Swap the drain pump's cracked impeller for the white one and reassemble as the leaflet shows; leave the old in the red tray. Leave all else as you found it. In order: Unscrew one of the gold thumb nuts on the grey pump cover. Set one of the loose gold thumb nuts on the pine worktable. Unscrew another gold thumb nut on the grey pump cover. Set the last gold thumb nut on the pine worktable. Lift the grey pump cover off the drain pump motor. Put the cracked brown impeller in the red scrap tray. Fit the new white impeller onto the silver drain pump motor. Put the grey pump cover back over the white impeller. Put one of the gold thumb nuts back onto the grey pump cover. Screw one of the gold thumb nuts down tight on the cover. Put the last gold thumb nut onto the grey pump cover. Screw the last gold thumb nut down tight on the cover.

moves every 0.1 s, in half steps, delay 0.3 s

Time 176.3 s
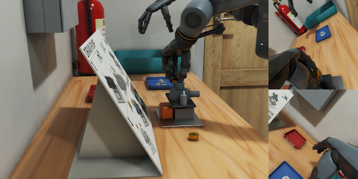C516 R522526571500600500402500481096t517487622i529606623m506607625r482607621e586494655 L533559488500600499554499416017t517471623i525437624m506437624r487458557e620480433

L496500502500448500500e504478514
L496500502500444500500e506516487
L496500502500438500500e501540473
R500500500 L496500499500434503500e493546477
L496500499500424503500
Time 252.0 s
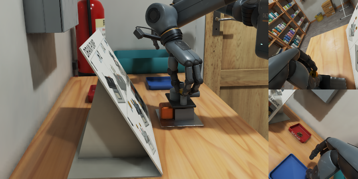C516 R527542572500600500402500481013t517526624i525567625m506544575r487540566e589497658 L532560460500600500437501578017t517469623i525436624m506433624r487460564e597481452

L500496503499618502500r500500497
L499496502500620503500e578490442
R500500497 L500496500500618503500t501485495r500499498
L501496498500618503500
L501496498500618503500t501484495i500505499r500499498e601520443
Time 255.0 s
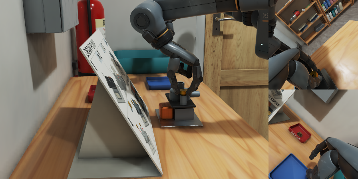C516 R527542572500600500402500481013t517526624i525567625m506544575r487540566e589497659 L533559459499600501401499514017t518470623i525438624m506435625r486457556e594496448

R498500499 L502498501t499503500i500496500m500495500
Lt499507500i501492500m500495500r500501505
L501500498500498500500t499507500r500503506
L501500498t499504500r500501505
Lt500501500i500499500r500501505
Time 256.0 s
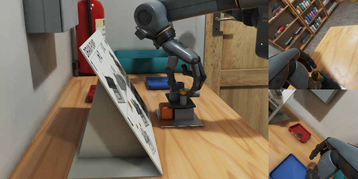C516 R527542572500600500402500481013t517526624i525567625m506544575r487540566e589497658 L533559460500600500406500534035t517479624i526427625m506427625r487460566e594493449

L503494500501380498500e533494465
L503494500503380500500
L503496500503380500500e568480445
L503498500503380500500
L502498504501380498500e595472446
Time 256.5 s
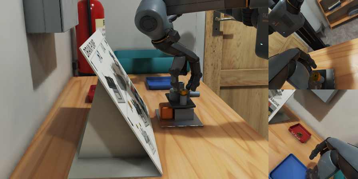C516 R527542572500600500402500481013t517526624i525567625m506544575r487540566e589497658 L534558461500600499423499436035t517479624i526427625m506427625r487460566e597495445

L499500507503380500500
L498502506503386500500e593470467
R499502502 L497502503501394498500
L499500502500406500500
L500500503500420503500e553476494
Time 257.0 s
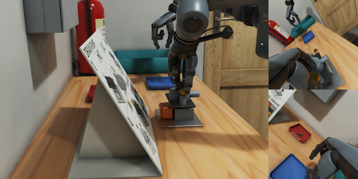C516 R527542572500600500402500481013t517526624i525567625m506544575r487540566e589497658 L534558461500600499523499403035t517479624i526427625m506428625r487460566e619488431

L500500500500430503500
L500502500500434500500e527476504
L499502502500436500500
L499500502499438502500e518508494
L498500499499438502500e514528486
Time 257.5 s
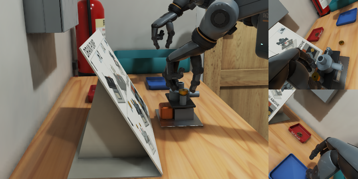C516 R527542572500600500402500481013t517526624i525567625m506544575r487540566e589497659 L534558461501600500585499447035t517479624i526427625m506427625r487460566e635482428

L498500496499434502500
L496500499499420502500
L496500502500406500500
L495500503500394500500
L496502502500386500500
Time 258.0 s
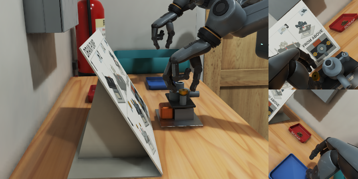C516 R527542572500600500402500481013t517526624i525567625m506544575r487540566e589497659 L534558461501600500600499504035t517479624i526427625m506427625r487460566e638483426

L497502500500380500500
L498500499500380497500e401480559
L500502500500380497500
R500498500 L500502503500380497500t500499500i500501500m500501500
L502506501501380496500t500495500i500505500m500505500e420510561
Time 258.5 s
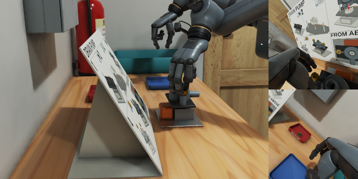C516 R527542572500600500402500481013t517526624i525567625m506544575r487540566e589497658 L532558461499600501548499588035t517479624i526427625m506427625r487460566e621481433

L503508500502382494500e431508563
L503504503501412496500t500495500i499505500m500505500e453500552
L502500504500458497500t500496500i499505500m500505500
Lt500496500i500505500m500501500
Lt500499500i500501500m500502499
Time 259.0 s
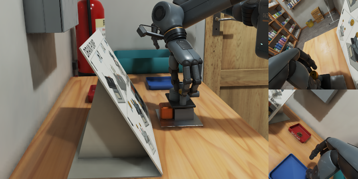C516 R527542572500600500402500481013t517526624i525567625m506544575r487540566e589497658 L532560460500600500445500584027t517475624i525432625m506432625r487460566e599481449

Lt500497499i500503499m500504498
L497500503500532500500t501490497i500506498m500507498r500500497
R500500503 L497498503500578500500t501486495i499508497m500508497e536478475
L497498503500610503500t501486495i499509497m500509496r500500497
L497496503500620503500t502485495i499509497m500510496r500500497
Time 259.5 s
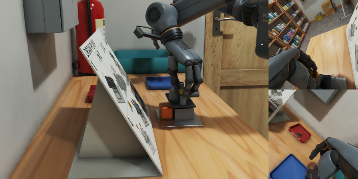C516 R527542572500600500402500481013t517526624i525567625m506544575r487540566e589497658 L532559460500600500439500579020t517471623i525435625m506434624r487460566e597481452

L497496503500620503500r500500497e582490440
L497496503500618503500m500509497r500500497
L500496503500618503500r500500497
L500496503500620503500e598522446
L502496501500614503500r500499498
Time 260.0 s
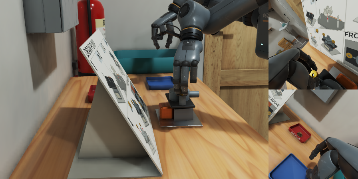C516 R527542572500600500402500481013t517526624i525567625m506544575r487540566e589497659 L533560461501600500536499593017t517469622i525436624m506435624r487460561e611477441

L502496501500606503500
L502496501500598503500
L500496503502584501500r500499499e528498494
L502496504500572500500
L502496504500568500500
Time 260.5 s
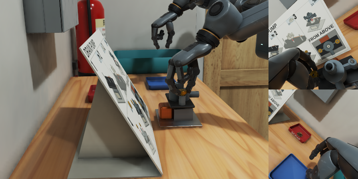C516 R527542572500600500402500481013t517526624i525567625m506544575r487540566e589497659 L533560462501600500599499516017t517470623i525437624m506435624r487459558e634482428

R500502500 L503496503500568500500e494514495
L504494501500568500500e486530491
L504494501500568500500e479536491
L503494503500574500500e467540494
L503494503500592500500e447548498
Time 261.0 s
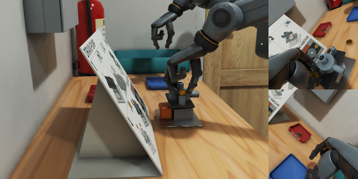C516 R527542572500600500402500481013t517526624i525567625m506544575r487540566e589497658 L534560461500600500588500452017t517470623i525437624m506435624r487458557e637483426

L504494501502608501500
L503494503502616501500
L502494501502620501500
L502494501500620500500e397528551
L502494501499620502500e405514560
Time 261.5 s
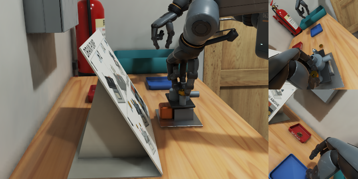C516 R527542572500600500402500481013t517526624i525567625m506544575r487540566e589497658 L534560461500600500524500403017t517470623i525437624m506435624r487458557e625494426

L500496500499620502500t499484495i500506499r500499499e416504566
L499496502497620500500
R500500503 L496496505496622502500e446488557
L495498506496622502500t497488496i500502499m500505498e460456555
R502498504 L495496509497620503500t497497499i500499500m500502499e480452538
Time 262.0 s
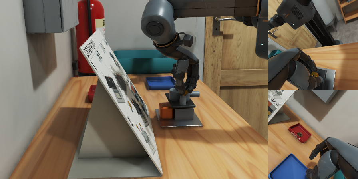C516 R527542572500600500402500481013t517526624i525567625m506544575r487540566e589497658 L534560460500600502424501435015t520470623i525439624m506436624r486457556e601501439

L497494510497614503500t497503500i500498500m500499500e499464514
L498496509496574502500t497504501i500497501m500499500
Lt497503500i500498500m500498500
L500498500t499502500i500498500m500497500
R500500497 L501498496t499505500i501494500m500494500r500501502
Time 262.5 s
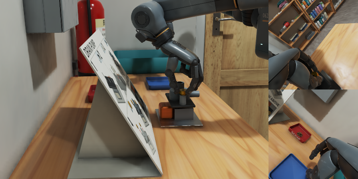C516 R527542572500600500402500481013t517526624i525567625m506544575r487540566e589497658 L533559460501600502406500534018t522471623i525438624m506435624r486457556e593494449

Lt497507500i501492500m500494500r500502506
Lt497505500r500502507
L500500500r500502506
Lt498501501r500501505
L500496500500494500500t499501501i500499501m500498501r500500503
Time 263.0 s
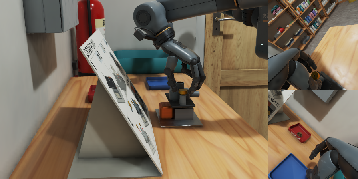C516 R527542572500600500402500481013t517526624i525567625m506544575r487540566e589498658 L533559460501600501408500538032t519478623i526429624m506429624r487459560e594493449

L500478500500466500500
L501462506500434500500i500499500m500499500r500500501
L501464521500412500500e495474516
L500476538501404498500e499482507
L498488553501400498500e510490490
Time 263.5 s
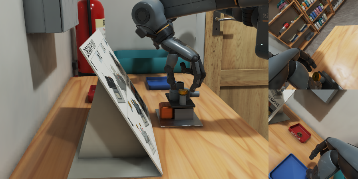C516 R527542572500600500402500481013t517526624i525567625m506544575r487540566e589498658 L533556460500600500402500522037t517480624i526427625m506426625r487460566e594493450

L501496560501398498500e526488475
L501500562501398498500
L501500562501398498500e551502446
L501498562501398498500e561504441
R502498501 L501498562503398500500e566486450
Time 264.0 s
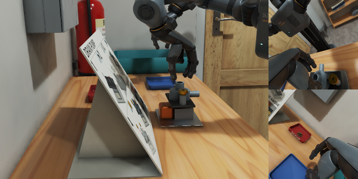C516 R527542572500600500402500481013t517526624i525567625m506544575r487540566e589497658 L533552473500600499423499436037t517480624i526426624m506426624r487460567e596488449

L501498562502398501500e569468463
R502500501 L502498564502400501500e564460475
L501500562502408501500e552456490
R499500502 L500502557502414501500e538446507
R498500499 L501502547502424501500
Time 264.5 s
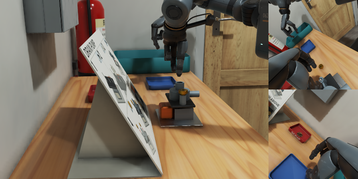C516 R527542572500600500402500481013t517526624i525567625m506544575r487540566e589497658 L533552490501600499507499400037t517480624i526426624m506426624r487460567e611484437

L501500540500440503500
L501502537500452503500e505430551
L499502536500454503500e499412581
L499502530499456502500e498404604
L502502520499462502500e498436578
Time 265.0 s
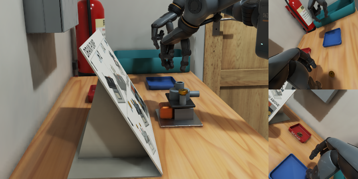C516 R527542572500600500402500481013t517526624i525567625m506544575r487540566e589497658 L534552502501600500569499428037t517480624i526426624m506426624r487460567e619470440

L503506513500468500500e498482524
L502508510502472501500e495518481
R500500497 L499506507502470501500e493534461
L500506510502470501500e489536463
L500504513502470501500e486530473
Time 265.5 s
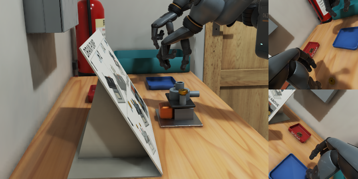C516 R527542572500600500402500481013t517526624i525567625m506544575r487540566e589497658 L534553508501600499590499456037t517480624i526426624m506426624r487460567e619453458

L500510510500462500500e478534480
R502500501 L500530510500436500500e454544493
L501550508500412500500
R499500502 L499560507502402501500
L501564506500412500500
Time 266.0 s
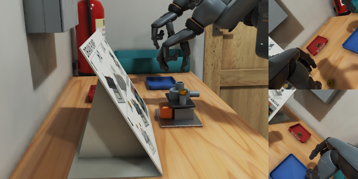C516 R527542572500600500402500481013t517526624i525567625m506544575r487540566e589497658 L534555511500600499599500488037t517480624i526426624m506426624r487460567e615462450

L500560503500446500500
R500500497 L501546498500476500500e469518529
L503524497
L501506498
hold
